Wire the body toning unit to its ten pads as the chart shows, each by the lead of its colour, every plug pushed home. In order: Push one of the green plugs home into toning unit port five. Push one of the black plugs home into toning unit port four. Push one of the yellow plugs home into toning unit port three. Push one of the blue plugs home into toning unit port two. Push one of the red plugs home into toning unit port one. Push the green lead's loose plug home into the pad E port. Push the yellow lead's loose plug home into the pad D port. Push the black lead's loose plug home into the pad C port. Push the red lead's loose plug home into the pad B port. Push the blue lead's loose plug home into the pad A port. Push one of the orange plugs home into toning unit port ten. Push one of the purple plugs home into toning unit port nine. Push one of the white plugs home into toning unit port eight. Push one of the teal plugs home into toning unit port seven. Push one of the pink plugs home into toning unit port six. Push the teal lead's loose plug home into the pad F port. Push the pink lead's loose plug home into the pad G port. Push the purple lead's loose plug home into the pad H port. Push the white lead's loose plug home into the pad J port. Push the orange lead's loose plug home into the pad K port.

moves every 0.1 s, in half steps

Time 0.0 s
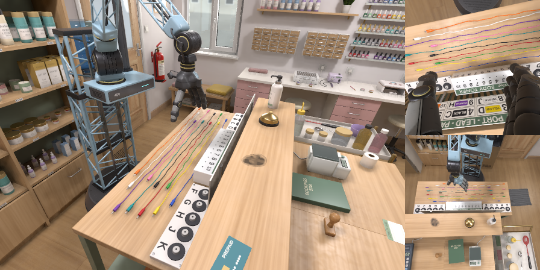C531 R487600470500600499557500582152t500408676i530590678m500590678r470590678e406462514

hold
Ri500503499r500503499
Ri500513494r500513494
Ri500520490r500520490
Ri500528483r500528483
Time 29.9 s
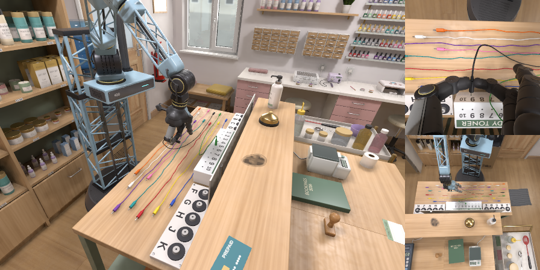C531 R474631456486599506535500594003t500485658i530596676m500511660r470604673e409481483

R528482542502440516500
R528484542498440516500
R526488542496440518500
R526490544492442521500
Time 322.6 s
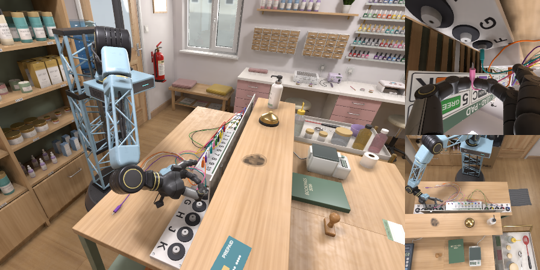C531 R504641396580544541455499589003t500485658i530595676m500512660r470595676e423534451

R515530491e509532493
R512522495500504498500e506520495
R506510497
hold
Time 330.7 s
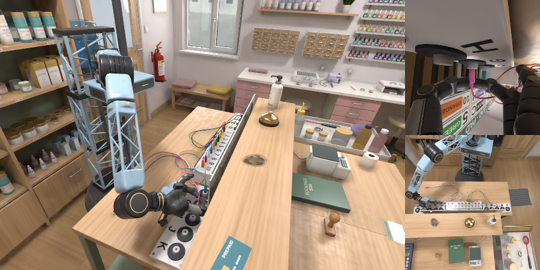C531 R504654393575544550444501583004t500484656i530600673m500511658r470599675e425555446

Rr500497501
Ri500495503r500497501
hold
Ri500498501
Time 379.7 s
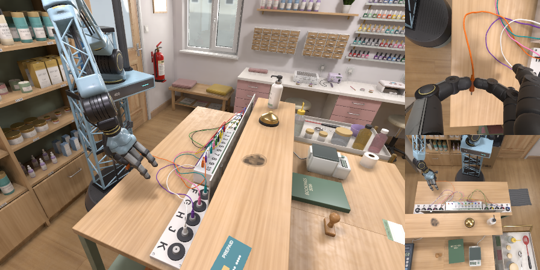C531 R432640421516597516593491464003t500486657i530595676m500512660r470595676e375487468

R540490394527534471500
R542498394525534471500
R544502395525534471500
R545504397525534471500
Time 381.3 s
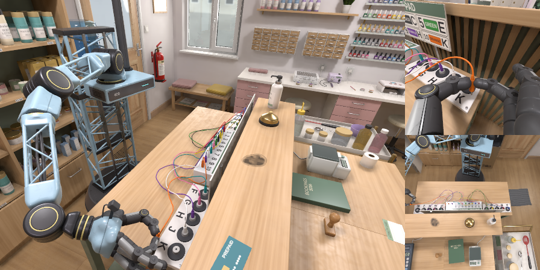C531 R474640342595531506507498400003t500486657i530595676m500512660r470595676e368569434

R559524486502546476500
R553528507500542478500
R540532520500532484500
R523532528501520492500
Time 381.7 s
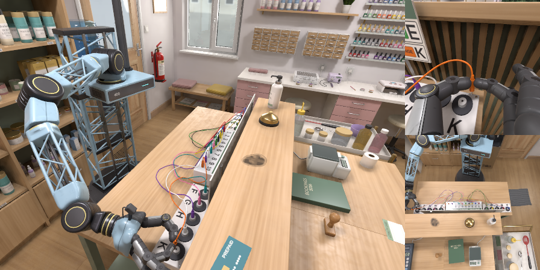C531 R486645341597517480480500402003t500486657i530595676m500512660r470595676e358576434

R511524527500510496500
R504518524
R501512514
R501506506
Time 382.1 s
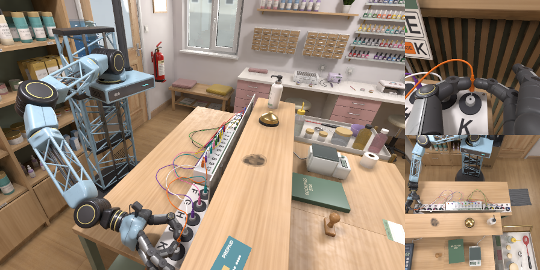C531 R487649346596515476476500403003t500486657i530595676m500512660r470595676e352581435

R500502504
hold
hold
hold
R496502502t500511494i500502499m500481489r500502499
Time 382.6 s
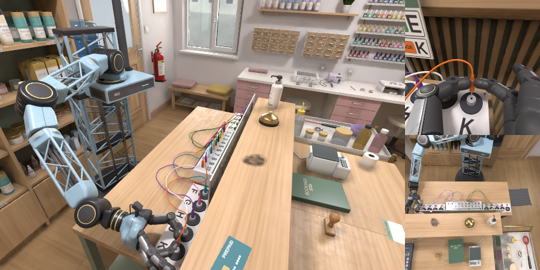C531 R487649346596515476476500403003t500486657i530595676m500512660r470595676e352581436

R492504503t500515491i500501500m500476484r500501499
R490504503500502498500
R492504503i500499501m500475483r500499500
R496506502
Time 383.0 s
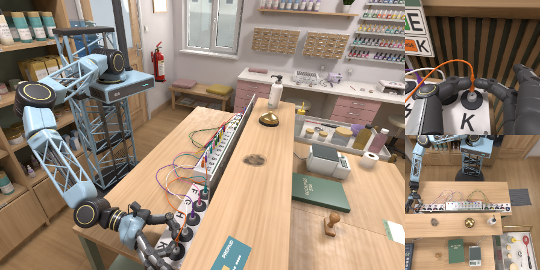C531 R485650347596514475475500403003t500486658i530596676m500512660r470595676e350582436

R502506500
R504508500
R504506498
R502504498
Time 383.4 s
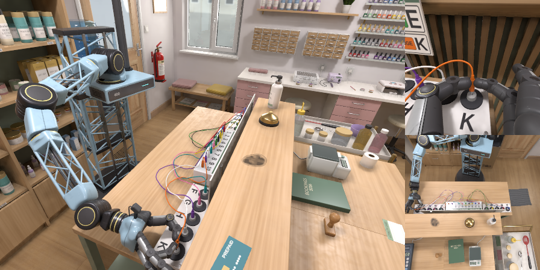C531 R486651346596514476475500403003t500486658i530595676m500512660r470595676e351584436

R500504500
R494504503
R488504505
R488508505
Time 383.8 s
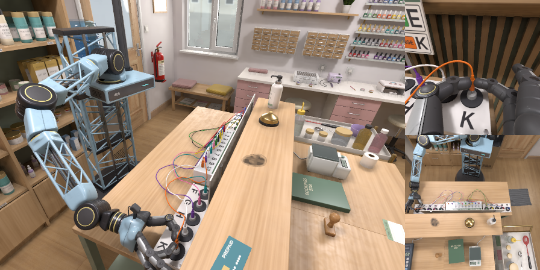C531 R485652347596514476475500403003t500486658i530595676m500512661r470595676e351584436

R490510503
R492510503
R494510503
R496510502
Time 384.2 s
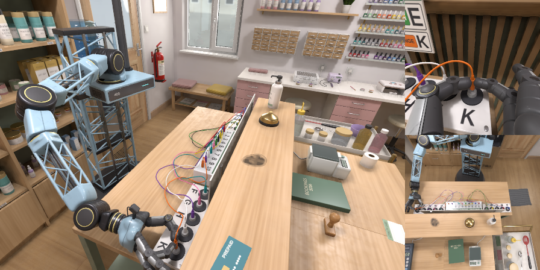C531 R484653347596513476475500403003t500486658i530595676m500512661r470595676e350585436

R496512502
hold
hold
hold
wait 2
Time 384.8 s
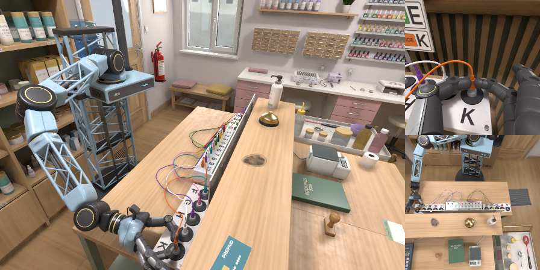C531 R484653347596513476475500403003t500486658i530595676m500513661r470595676e350585436

R496510500
R496516500
R496520502
R496524502
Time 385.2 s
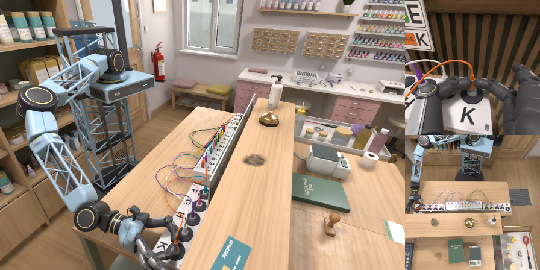C531 R485654347596513476475500403003t500486658i530595676m500513661r470595676e350586436

R496524500
R496526500
R494526503
R494520503
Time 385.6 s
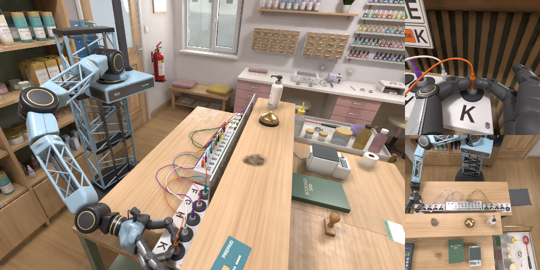C531 R485656347596513476475500403003t500486658i530595676m500513661r470595676e351587436

hold
hold
R494512503t500508495m500486492
R494504503t500501500m500499500
Rt500499500m500501500
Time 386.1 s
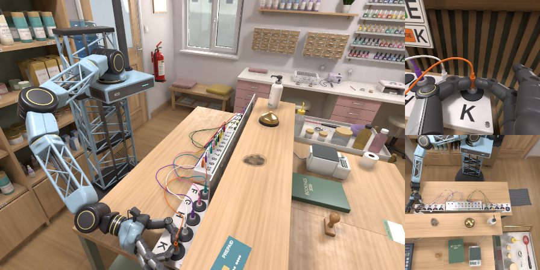C531 R484656347596514475475500403004t500486659i530595676m500513662r470595676e351587436

R496502502
Rt500498500m500501500
Rt500498500m500502500
Rt500495500i500502499m500505500r500502499
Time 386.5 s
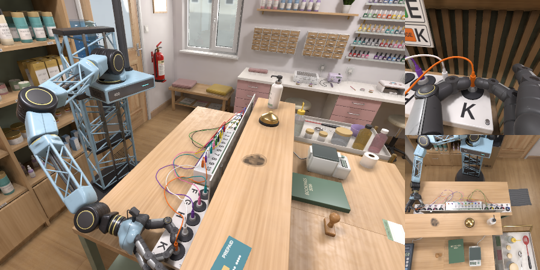C531 R484656347596514475475500403007t500484658i530595676m500515662r470595676e350587436

Rt500494500i500515492m500505499r500514492
Ri500517491r500520489
Rt500498500i500516490r500518489
Ri500513491m500500499r500513491
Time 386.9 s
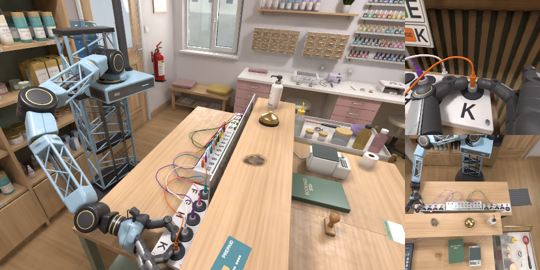C531 R484656347596514475475500403016t500479658i530611668m500519661r470613666e350587436

R490494503t500499499i500510492m500501499r500511492
R480488506t500499500i500509492r500508494
R467478509500500502500i500506495m500501500r500505496
R459468514503500506500t500498500m500501500
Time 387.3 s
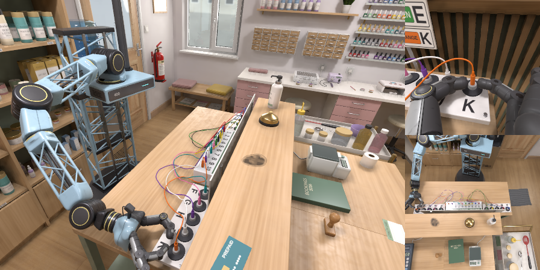C531 R480654348596515475475500403017t500479658i530623659m500519660r470623658e346584437

R448450521505498516500t500495500m500505500e441424512
R443432530506498526500t500492500m500508500e431396519
R445428531507498531500t500490501m500510500e450374519
R455434530509498531500e480360518
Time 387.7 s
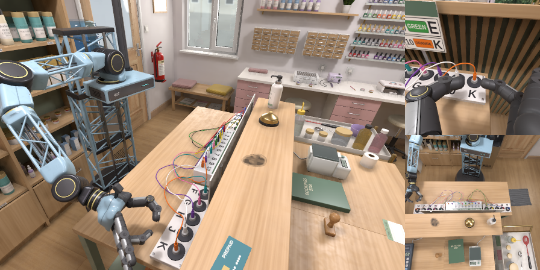C531 R467641354591532476475500403034t500471658i530624657m500528660r470625657e333566440

R462440526509498531500t500495500e500358520
R462442526507498531500e512362523
R462442526507498531500e525362528
R464440525509498531500e535362533
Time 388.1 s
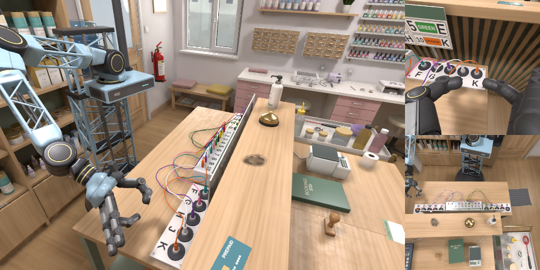C531 R459630360583552478474500403040t500467658i530624657m500531660r470625657e333538446

R464440525509498531500e544366536
R466448521509498527500e546384536
R473460517506498522500
R487478509503498514500
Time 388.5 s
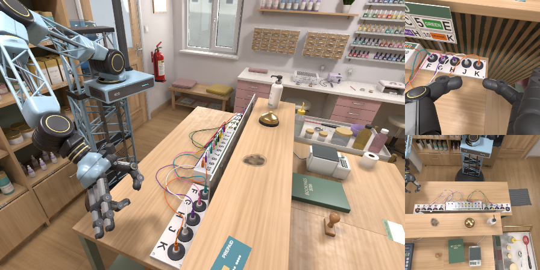C531 R452621364573566481475500403040t500467658i530624657m500531660r470625657e340515453

R496490504
hold
hold
hold
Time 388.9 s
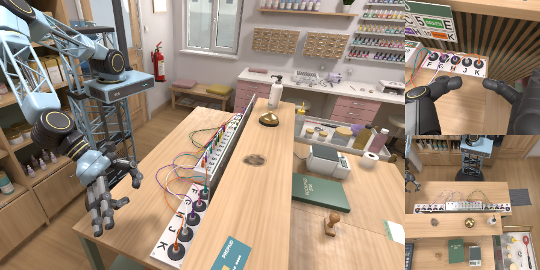C531 R452620364572567481475500403040t500467658i530624657m500531660r470625657e342512454

hold
hold
hold
hold
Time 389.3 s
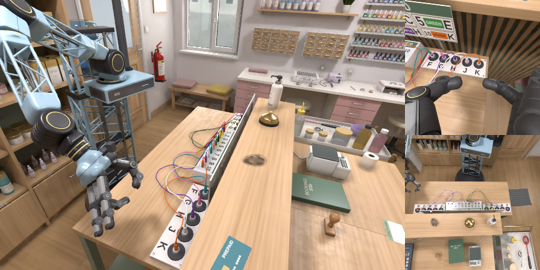C531 R452620364572567482475500403040t500467658i530624657m500531660r470625657e342512454

hold
hold
hold
hold
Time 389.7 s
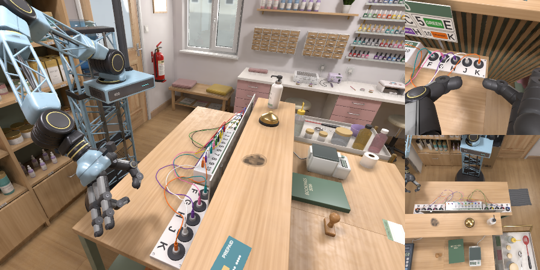C531 R452620364572567482475500403040t500467658i530624657m500531660r470625657e342512454

done
